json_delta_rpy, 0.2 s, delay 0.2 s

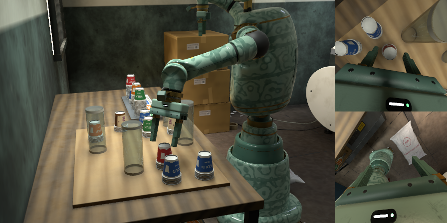R 349 -264 327, 0 0 -100, 0 -100 0, 110. L 292 783 103, 11 33 -94, 94 -34 -1, 69. Base. Camera 22 1720 519, 25 -92 -31, -97 -26 -2

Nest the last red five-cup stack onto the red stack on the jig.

{"left": {"position": {"x": 0.1, "y": 0.1, "z": -22.4}}}
